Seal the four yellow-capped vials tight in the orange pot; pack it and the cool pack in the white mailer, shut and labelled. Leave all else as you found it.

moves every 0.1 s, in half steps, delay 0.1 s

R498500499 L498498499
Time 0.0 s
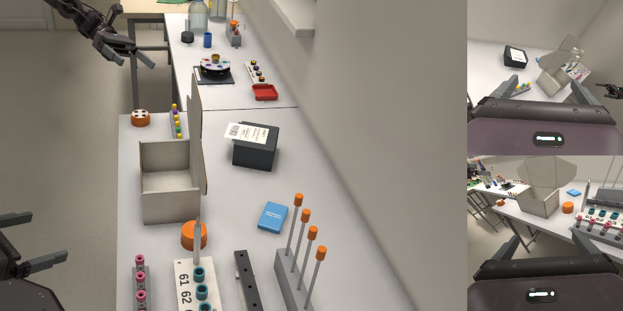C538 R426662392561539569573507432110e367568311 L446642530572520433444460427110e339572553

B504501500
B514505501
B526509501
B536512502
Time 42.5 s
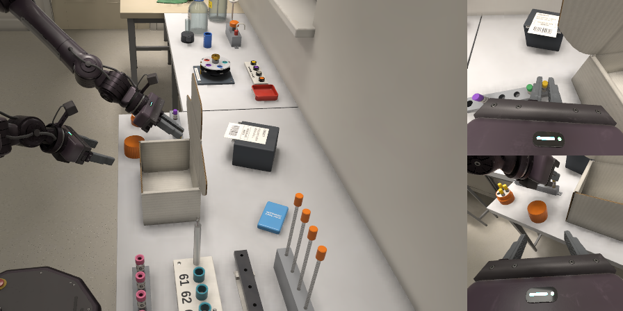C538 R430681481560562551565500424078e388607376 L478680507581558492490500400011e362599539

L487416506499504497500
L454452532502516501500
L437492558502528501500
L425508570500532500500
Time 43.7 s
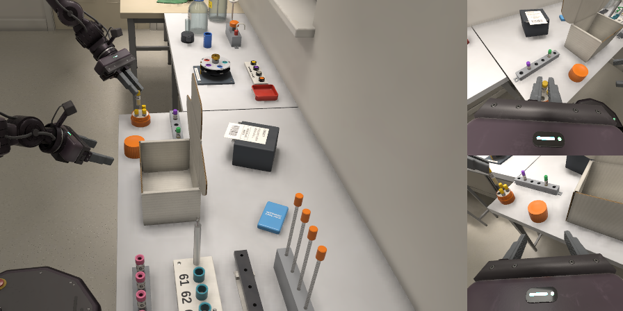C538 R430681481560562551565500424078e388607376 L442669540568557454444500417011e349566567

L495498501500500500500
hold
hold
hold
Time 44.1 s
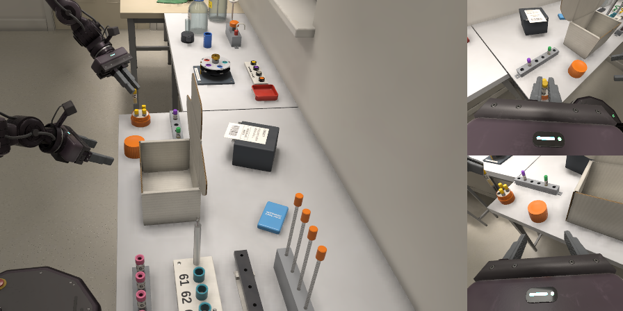C538 R430681481560562551565500424078e388607376 L441669541568557454444500417011e349565567

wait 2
L501512494
L502524492502500501500
L501524494
L499518497
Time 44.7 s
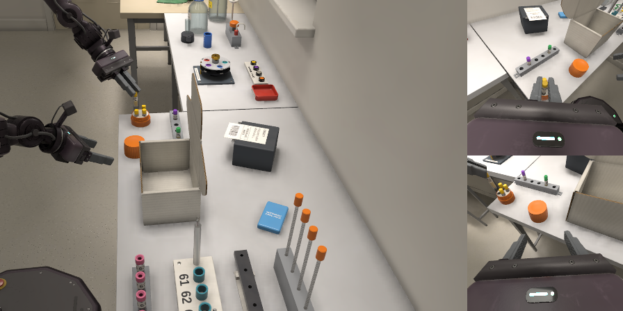C538 R430681481560562551565500424078e388607376 L442673540568557454444500417011e350569566

L499514497
L498514499
L497512498
L497512498
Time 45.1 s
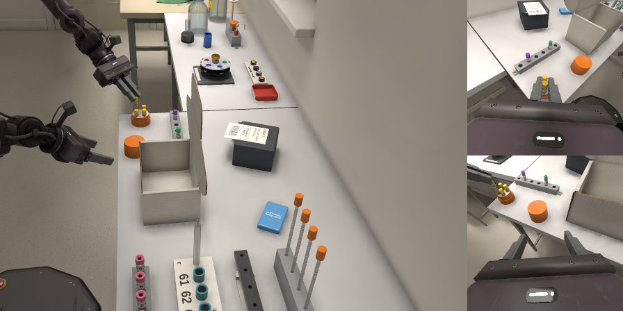C538 R430681481560562551565500424078e388607376 L442676541568558454444500417011e351572564

L498508499
L498506499
hold
hold
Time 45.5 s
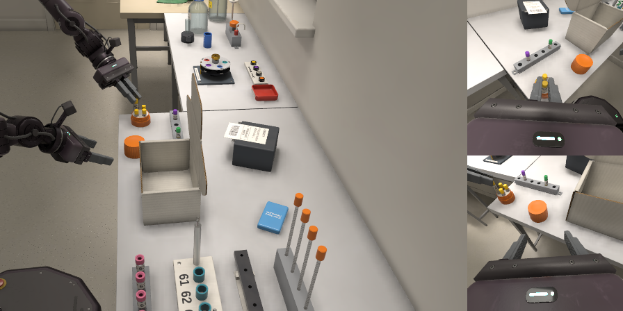C538 R429681480560562551565500424078e388607376 L442677540568557454444500417011e351573564

L496514500
L495524501
L493528501
L494532499
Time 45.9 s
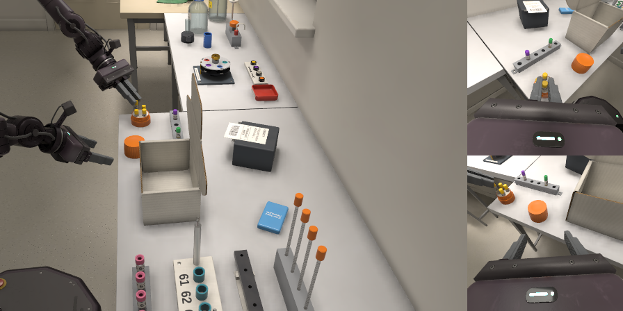C538 R429681480560562551565500424078e388607376 L442679541569556454444500417011e352575563

L496536500
L496534500
L496526500
hold
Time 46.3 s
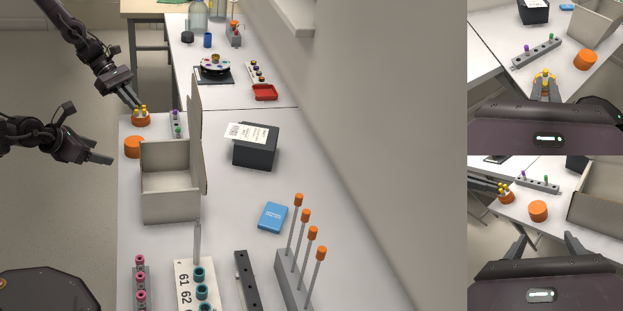C538 R429681480560562551565500424078e388607376 L442683541569556453444500417011e353578561

hold
hold
L497506498
L498498496501500505510
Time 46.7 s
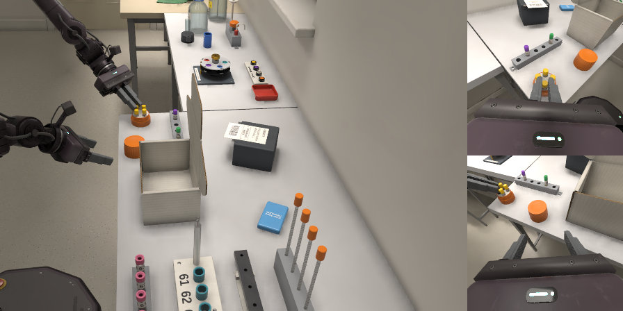C538 R429681480560562551565500424078e388607376 L442683541569556454444501417011e353578561

L498496496502500504508
hold
hold
L497498498500500500500
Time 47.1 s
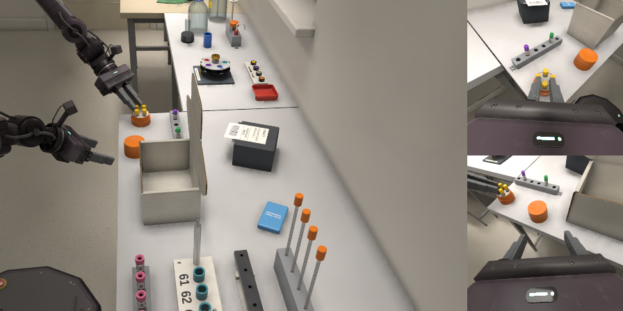C538 R430681481560562551565500424078e388607376 L442683540568558454444500417021e353577562

L498498499
hold
hold
hold
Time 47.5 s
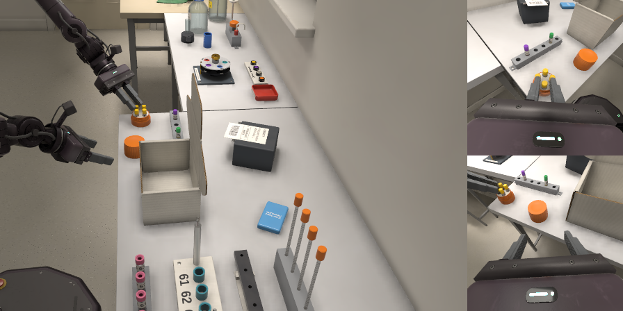C538 R430681481560562551565500424078e388607376 L442683541568557454444500417019e353577562

hold
L493480501e488490505
L488462505499498502540
L490460497491488516540
L496464486481476529540
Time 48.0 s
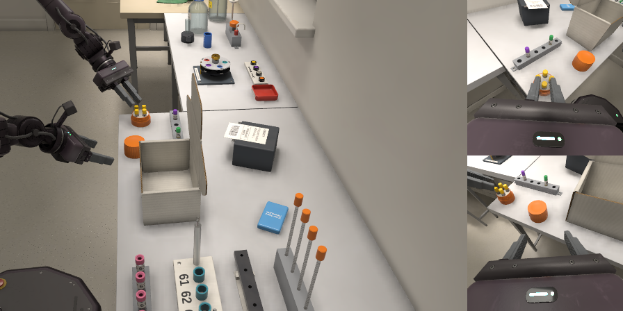C538 R430681481560562551565500424078e388607376 L441679541568558455445500417019e350573563

L502466476475462541540
L503466470471454550540
L504470465470450552536
L502478464473446551500
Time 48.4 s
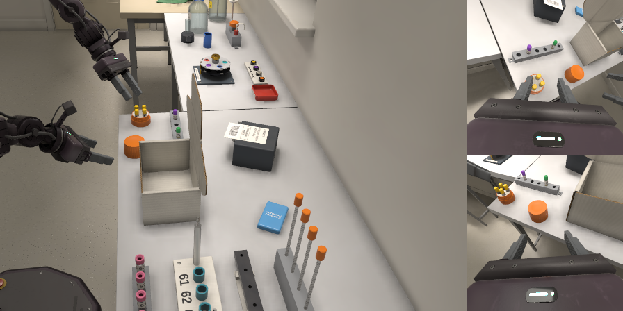C538 R430681481560562551565500424078e388607376 L441670536558571461478467408065e348565567

L503490463477442549500
L505498459478440547500
L505508455480438546500
L508512454484436544500
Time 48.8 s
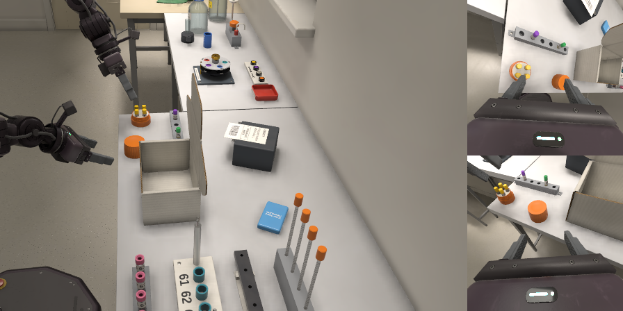C538 R430681481560562551565500424078e388607376 L442669528544584470534453418079e351571565

L507514451486434540500
L506514453489432540500
L504516452492430539500
L506514453495428536500
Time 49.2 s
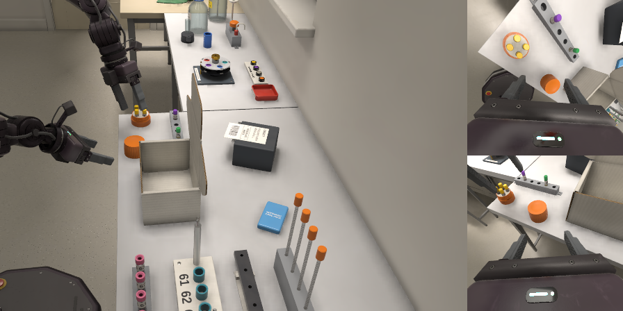C538 R430681481560562551565500424078e388607376 L444673518529594480581465453079e358584556

L505514455499428534500
L505514455503428531500
L506514453507426529500e549556418
L505512455507428527500e549550413
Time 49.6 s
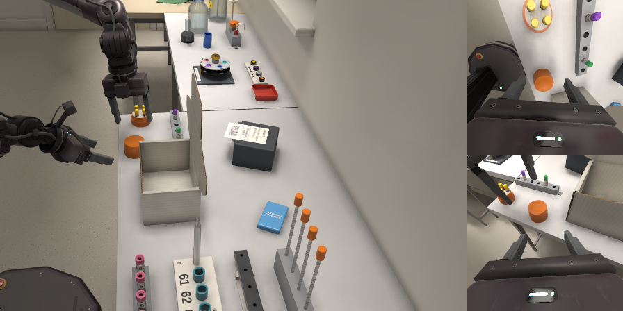C538 R430681481560562551565500424078e388607376 L445676508512599491599488504079e368597540

L501510462509440521500
L501506473508456514500
L499504486505476507500
hold
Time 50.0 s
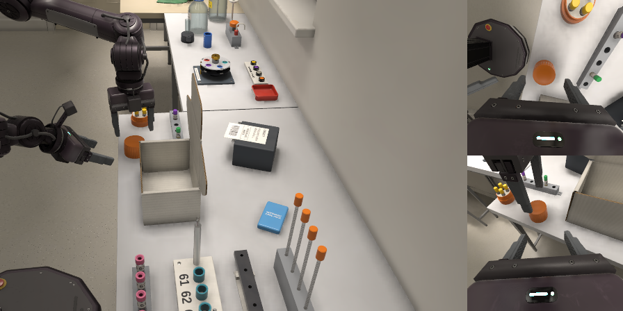C538 R430681480560562551565500424078e388607376 L446678501501600499591500541079e374602529

hold
L498498499
hold
hold
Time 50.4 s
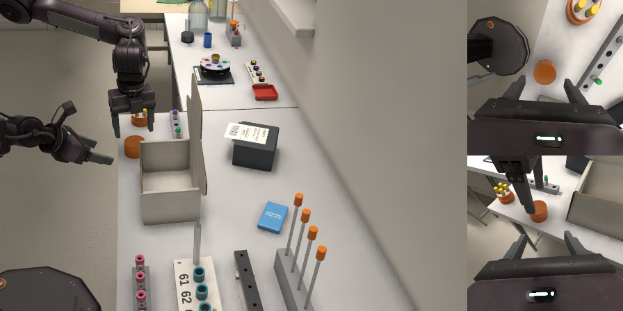C538 R430681481560562551565500424078e388607376 L446678501500600500590500544079e375602528

hold
hold
L496524502
L494548503
L495556501
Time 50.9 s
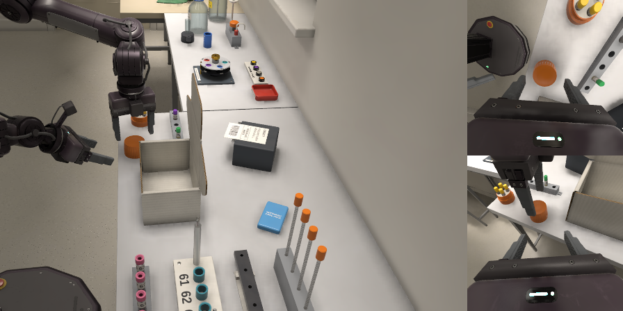C538 R430681481560562551565500424078e388607376 L446684501499600500590501544079e375602529

L498548499
L498528499
hold
hold
